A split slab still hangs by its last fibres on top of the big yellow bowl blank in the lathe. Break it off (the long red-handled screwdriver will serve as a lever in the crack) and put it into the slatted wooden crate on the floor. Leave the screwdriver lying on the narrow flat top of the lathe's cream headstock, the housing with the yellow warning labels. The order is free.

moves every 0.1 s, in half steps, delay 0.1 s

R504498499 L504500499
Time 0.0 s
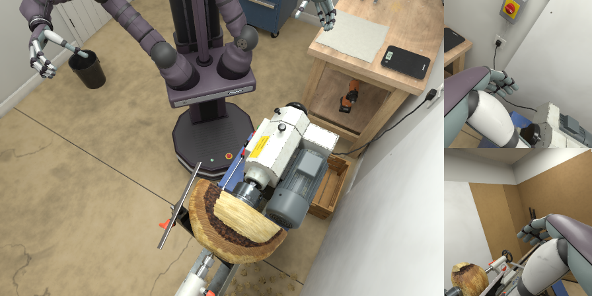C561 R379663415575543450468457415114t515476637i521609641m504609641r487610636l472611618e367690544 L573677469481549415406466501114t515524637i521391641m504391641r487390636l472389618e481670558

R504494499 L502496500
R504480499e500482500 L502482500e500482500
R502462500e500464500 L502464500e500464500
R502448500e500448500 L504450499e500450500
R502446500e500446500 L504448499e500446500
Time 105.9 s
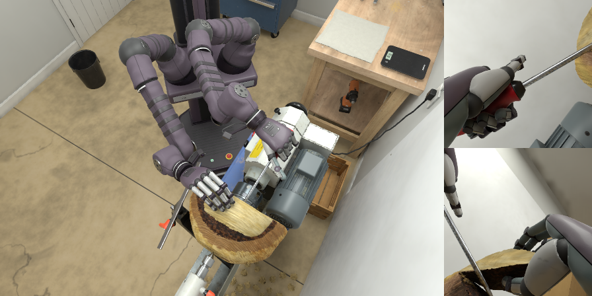C561 R496697314568526432523404487030t514515640i520561640m504558641r487555636l472558621e422674435 L541702347551582475451551570000t571391588i521478567m505476557r489476551l474474567e472683468

hold
R498498502
Rr500498499 L503504504
L503502504
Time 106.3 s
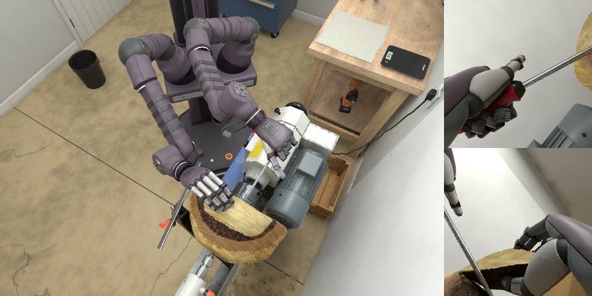C561 R496697314569526432523404487030t514515640i520562640m504558641r488555636l472558621e422674435 L541705347548583473449552568000t571390588i521477566m505475556r489475550l474474565e472683468

R500492502
R500488502500500502500
R503486504501498504500
R503484504501498504500
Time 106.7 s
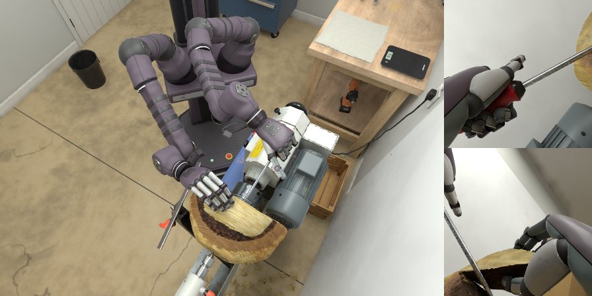C561 R496697314569527432524404486030t515515640i520561640m504558641r487555636l472558621e422674435 L541705347547584474448551569000t571390588i521477566m505475556r489475550l474474565e473683468

R503484504
R501484504500500502500 L501502506
R501484504500500502500
hold
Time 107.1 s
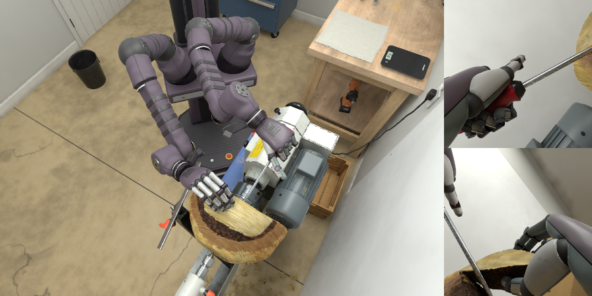C561 R496697314568529433526404486030t515513640i520560640m504557640r488554636l472558621e422674435 L541705347547584474448551569000t571390588i521477566m505475556r489475550l474474566e473683468

hold
Rm501490495r500500501
hold
Rm500491495r500502501
Rt504545486m500491496r500501499 L501498504
L500492502508498490500
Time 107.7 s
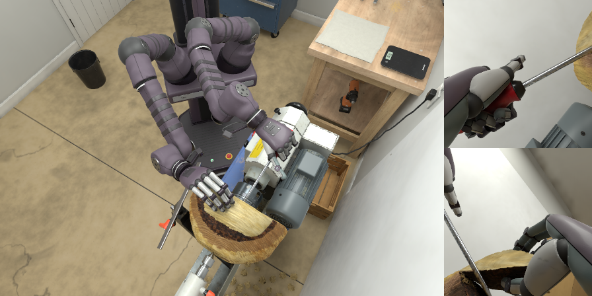C561 R496696314568529433526405485030t515512640i520559640m504556640r488555637l472558621e422674435 L541705347547584474448551569000t571390588i521477566m505475556r489475550l474474565e473683468

Rr500497498 L498484498512498489500
R499492506r501496498 L495480497516498487500
L493476495516500487500
L491472494517498484500
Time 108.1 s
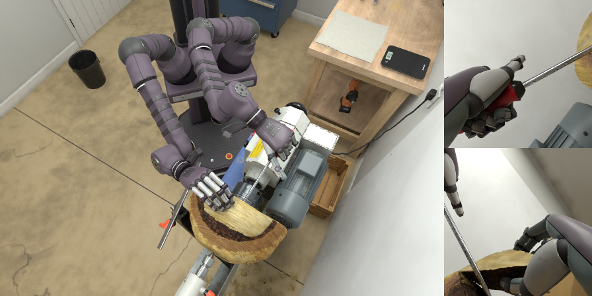C561 R496696314568529433526405486030t516512640i520559640m504556640r488552634l472558621e422674435 L541703347549584477449550570000t570390588i521477566m505475556r489475551l474474566e474683467

L488468492519498484500
L486462489522496486500
R500494508 L481458487524496485500
L479452484526496485500
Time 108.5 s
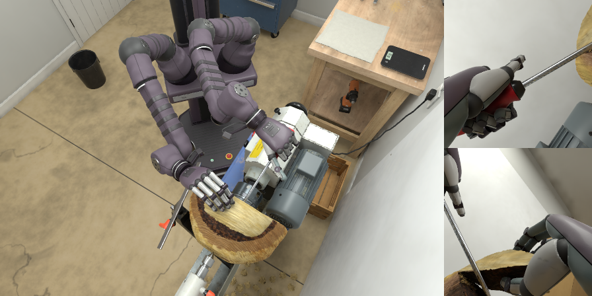C561 R496696314568529433526405486030t516513640i520559640m504557640r488553634l472558621e422674435 L541702347553582479451550572000t570390588i521477567m505476557r489476552l474474568e475683467

L476452480528498485500
R502496510 L477456478528500485500
L490488481528492488500
L482484483526492487500
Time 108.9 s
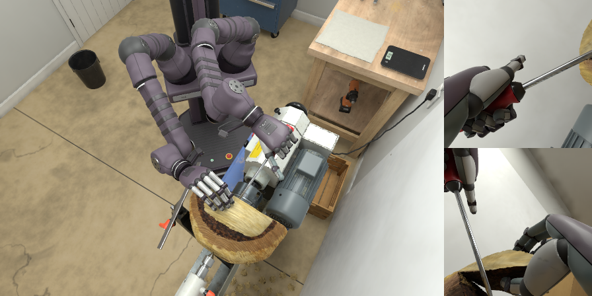C561 R496696314568529433526405486030t515512640i520559640m504556640r488552634l472558621e422674435 L540694345557581483456547577000t570390588i520478565m504475555r489474551l473474565e481682463

R500496508 L479484486524492485500
hold
R502496510
R502494510 L491512494
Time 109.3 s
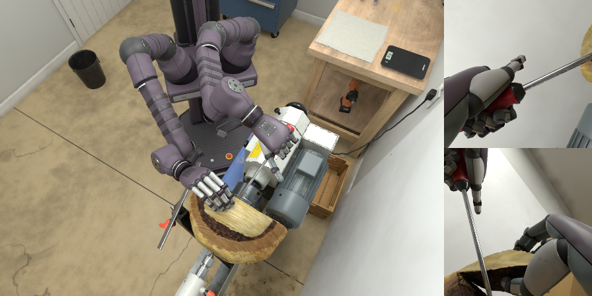C561 R496695314568529433526405486030t515513640i520559640m504557641r488553634l472558621e422674435 L539689344559579487458545579000t571391589i520479566m504475556r489474552l473474564e484682461

hold
hold
L485516497511490494500
L485516499509490494500
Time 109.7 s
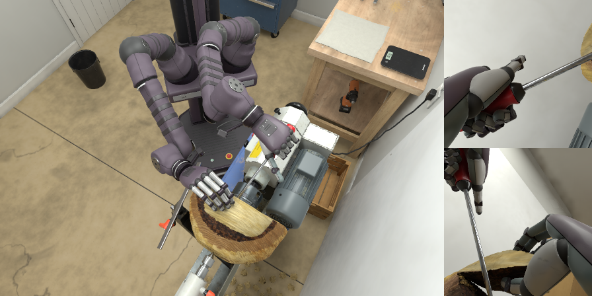C561 R496696314568529433526405486030t515512640i520559640m504556640r488552634l472558621e422674435 L540691344559580488458543580000t571390588i520479566m504475555r489474552l473474564e485682461

R499492506 L485516499507492493500
L486516501505492493500
L486516501505494493500
L488516500503494495500
